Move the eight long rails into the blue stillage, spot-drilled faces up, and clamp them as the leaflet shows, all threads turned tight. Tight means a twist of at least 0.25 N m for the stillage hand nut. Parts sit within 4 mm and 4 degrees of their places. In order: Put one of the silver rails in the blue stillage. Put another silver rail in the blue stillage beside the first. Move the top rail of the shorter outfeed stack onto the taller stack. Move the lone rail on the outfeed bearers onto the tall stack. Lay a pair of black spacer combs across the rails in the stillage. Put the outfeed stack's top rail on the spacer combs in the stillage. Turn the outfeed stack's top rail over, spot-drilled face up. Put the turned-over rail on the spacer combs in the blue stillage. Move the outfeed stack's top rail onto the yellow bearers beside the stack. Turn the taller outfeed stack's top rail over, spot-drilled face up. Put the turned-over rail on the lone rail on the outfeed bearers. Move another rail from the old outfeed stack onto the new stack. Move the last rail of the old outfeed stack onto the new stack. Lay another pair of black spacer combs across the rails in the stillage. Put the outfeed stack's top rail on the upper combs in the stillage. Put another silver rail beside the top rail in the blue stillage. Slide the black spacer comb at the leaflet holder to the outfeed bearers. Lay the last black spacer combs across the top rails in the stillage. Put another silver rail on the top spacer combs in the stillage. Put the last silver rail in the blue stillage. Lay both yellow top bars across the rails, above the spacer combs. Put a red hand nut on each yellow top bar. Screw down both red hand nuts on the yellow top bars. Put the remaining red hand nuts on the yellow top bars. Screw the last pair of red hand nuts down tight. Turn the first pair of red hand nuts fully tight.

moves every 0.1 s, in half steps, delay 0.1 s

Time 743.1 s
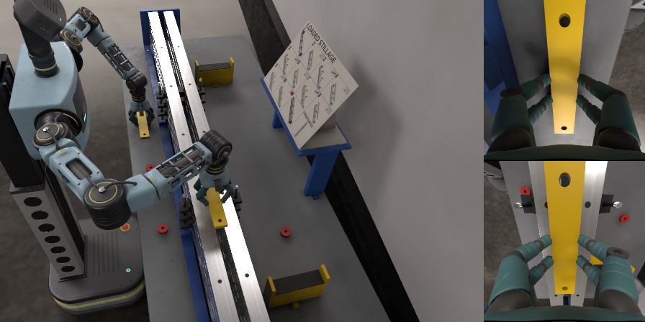C547 R503736433500600500596500529033t519476630i519526631m481525631r481476631e444685385 L411809590500600500404500471033t519525630i519475631m481475630r481525630e357704615

L494448502500502500500
L496412499500508500500
L496386499500516500500
L498370499500524500500
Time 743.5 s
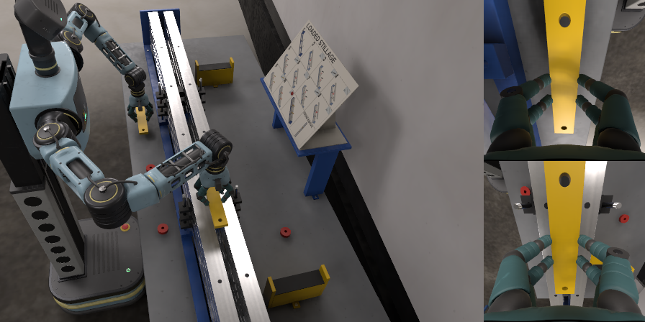C547 R503736433500600500596500529033t519476630i519526631m481525631r481476631e444685384 L410797590501600500403500474033t519525630i519475631m481475630r481525630e352698615

L499362498500530500500
L499360498501534502500e449454489
L498358501501536502500e451468487
L498358501501536502500e456476483
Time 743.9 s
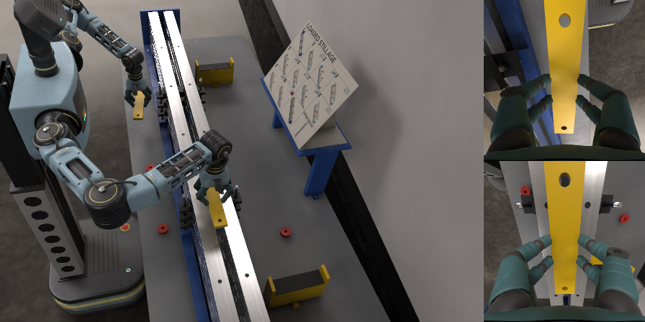C547 R503736433500600500596500529033t519476630i519526631m481525631r481476631e444686385 L410775590500600500400500492033t519525630i519475631m481475630r481525630e343690613

L501358504500538500500
L511366518500546500500
L525376537500556500500
L542404559501566502500
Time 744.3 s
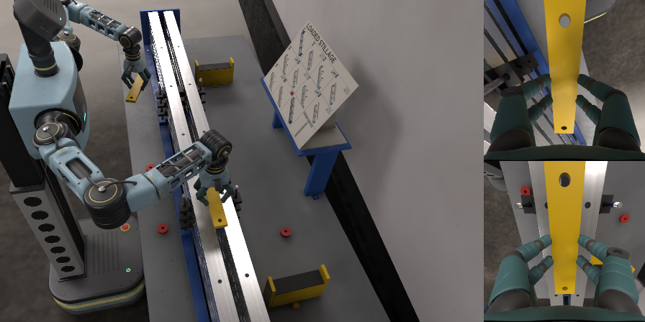C547 R502736433500600500596500529033t519476630i519526631m481525631r481476631e444685385 L412752592501600500401501517033t519525630i519475631m481475630r481525630e338687611

L559432575501572502500
L574460577500574500500
L585476565500574500500
L595486535500574500500
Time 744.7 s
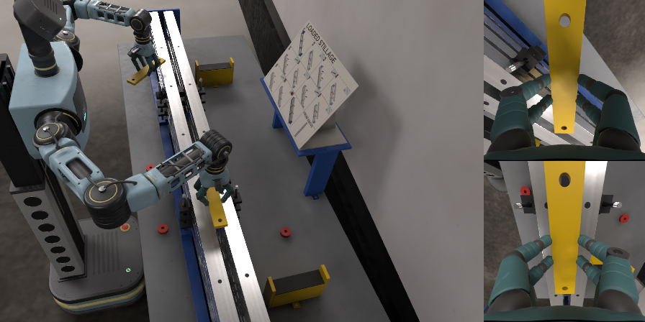C547 R503736433500600500596500529033t519476630i519526631m481525631r481476631e444685385 L423744604500600500417500555033t519525630i519475631m481475630r481525630e347689614

L605488504502574499500
L614490468502572499500
L617490444501568498500
L615490428501564498500
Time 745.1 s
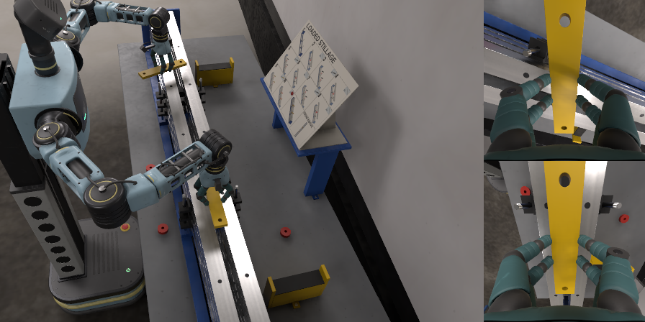C547 R503736433500600500596500529033t519476630i519526631m481525631r481476631e444685384 L441742602499600499446500584033t519525630i519475631m481475630r481525630e366695616

L604490427501558498500
L575492443501540498500
L542494465501524498500
Rt500522492i500462480
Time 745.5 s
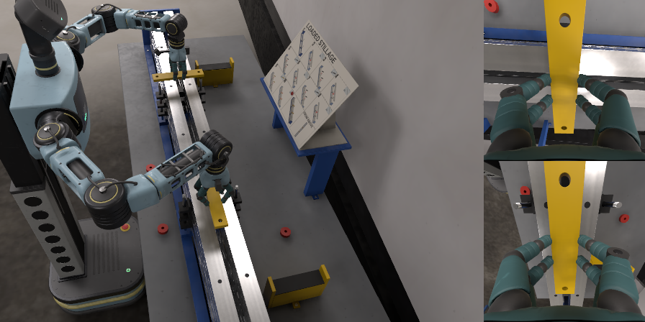C547 R503736433500600500596500529033t519476630i519526631m481525631r481476631e443685384 L455741593499600500470500595033t519524630i519475631m481475630r481525630e382698613

L503496495
hold
hold
hold
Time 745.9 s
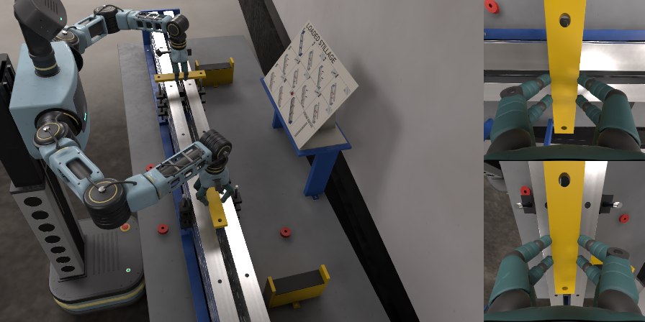C547 R503736433500600500596500529033t519476631i519525630m481525631r481476631e443685384 L456741592500600500471500596033t519525630i519475631m481475630r481525630e383698613

Lt500477491i500538481
R496498501500496500500 L498498499
R496500507500478500500 L498504499
R494502514500458500500 L498512499
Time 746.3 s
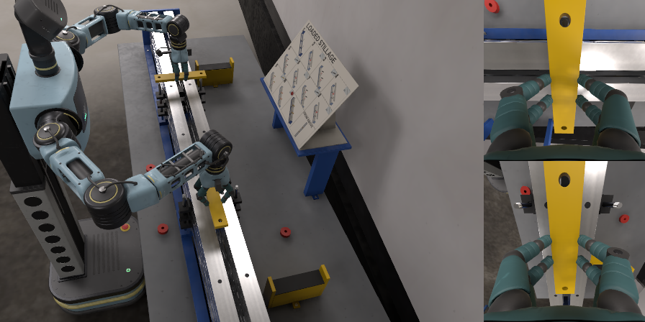C547 R503736434500600500595500532033t519476631i519525630m481525631r481476631e444685384 L456742592500600500471500596033t519525630i519475631m481475630r481525630e383698613

R493504521500442500500 L498516499
R494504523500434500500 L498516499
R494504523500432500500 L498514499
R492504523500432500500 L498512499
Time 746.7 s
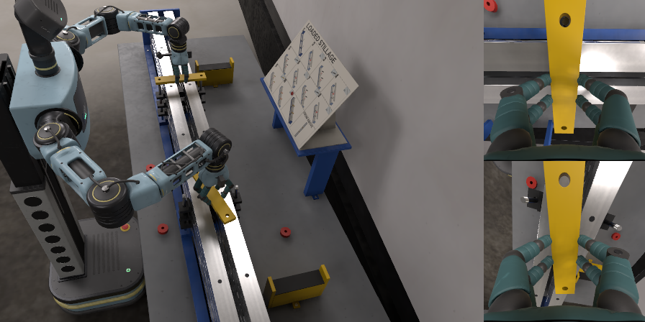C547 R502738437500600500578501563033t519476631i519525630m481525631r481476631e445686386 L456745592500600500471500596033t519525630i519475631m481475630r481525630e383699613

R492504523500432500500 L498510501
R491506521500432500500 L498508501
R494506523500432500500
R494506523502432499500e510494512
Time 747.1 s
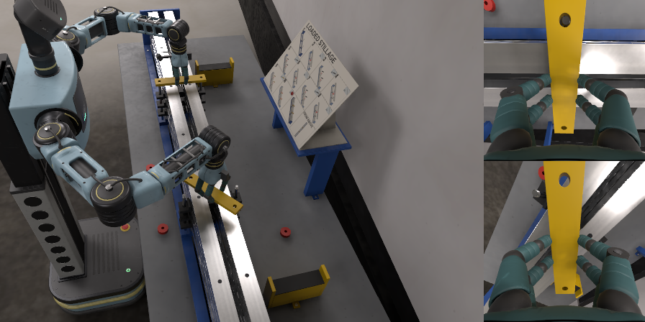C547 R501739441500600499548501588033t519476631i519525630m481525631r481476631e447687387 L456747592500600500471500596033t519525630i519475631m481475630r481525630e383699613

R494504523502432499500e510494514 Le502496499
R494504523502434499500
R494504523499434498500
R492506523499434498500
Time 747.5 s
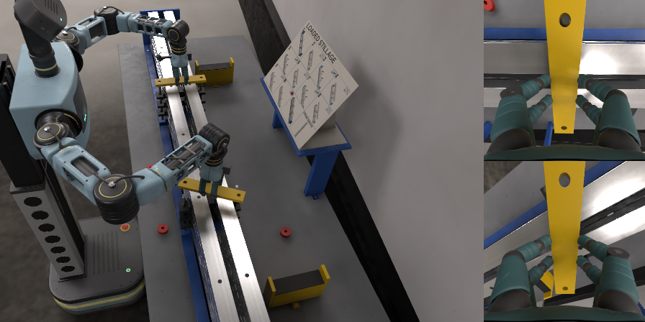C547 R500740445500600500511500599033t519476631i519525630m481525631r481476631e448686389 L456747592500600500471500596033t519525630i519475631m481475630r481525630e383699613

R494504523499434498500
R493504521500438500500
R496502514500456500500
R496500507500474500500
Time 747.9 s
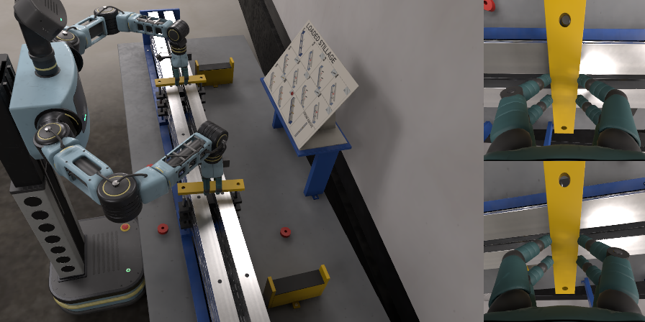C547 R500741448500600500476500597033t519476631i519525630m481525631r481476631e449687390 L456747592500600500471500596033t519525630i519475631m481475630r481525630e383699613

hold
hold
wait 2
R500506500 L498504501
R500512500500498500500 L498510501
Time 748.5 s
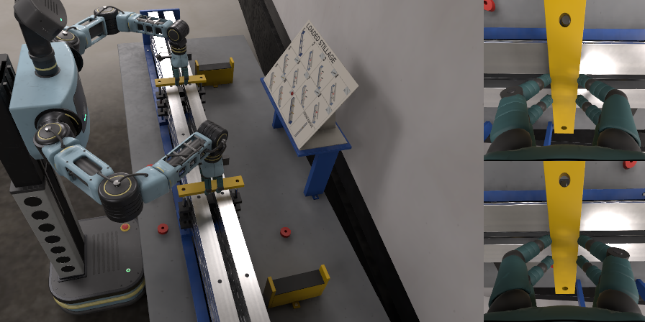C547 R500741449500600500472500596033t519476631i519525630m481525631r481476631e449687391 L456747592500600500471500596033t519525630i519475631m481475630r481525630e383699613

R500516500 L500516500
R500516500 L499518498
R499514498 L499518498
R500512500 L499524498
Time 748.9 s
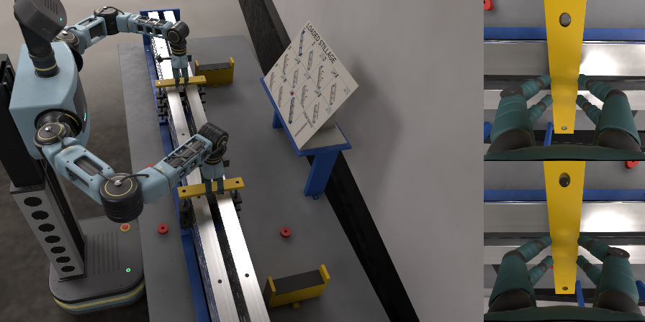C547 R500744449500600500471500596033t519476631i519525630m481525631r481476631e450688391 L456748592501600500471500596033t519525630i519475631m481475630r481525630e383699613

R501510502 L500524500
R501510502 Lt500476491i500536482r500466484
hold
hold
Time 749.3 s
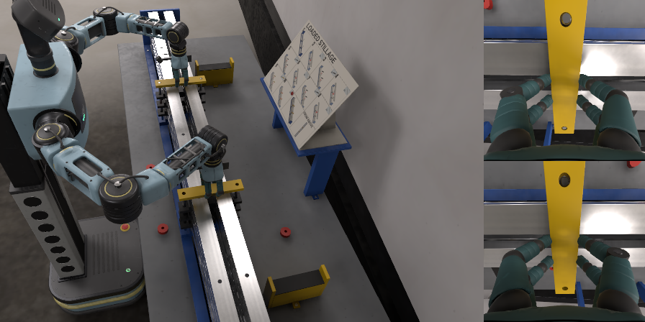C547 R500746448500600500471500596033t519476631i519525630m481525631r481476631e450688391 L456748592501600501471500596033t519525630i519476630m481476630r481525630e383700613

hold
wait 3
R504496505m501462482r501536481
R504496507
hold
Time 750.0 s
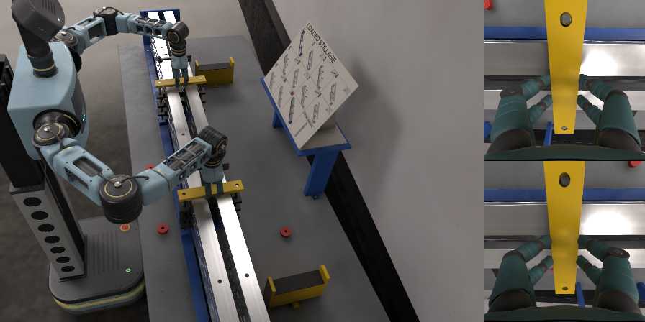C547 R500747448500600500471500596033t519476631i519525630m481525631r481476631e450688391 L456748592501600501471500596033t519525630i519476630m481476630r481525630e383700613

hold
hold
R503504503 L500518500
R503512503 L500512500
R503518503 L500506500
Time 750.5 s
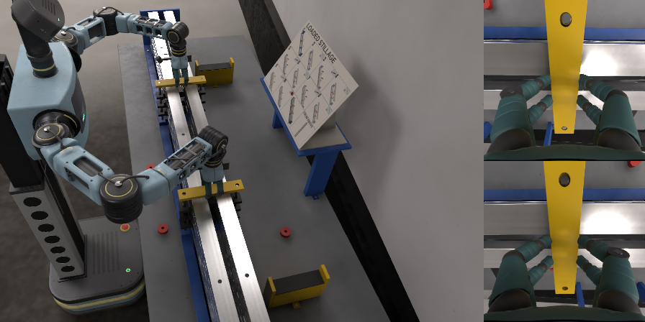C547 R500747449500600500471500596033t519476631i519525630m481525631r481476631e450689392 L456748592501600501471500596033t519525630i519476630m481476630r481525630e383700613

R503518503 L500504500
R502518501 L500502500
R502524501
L502504501
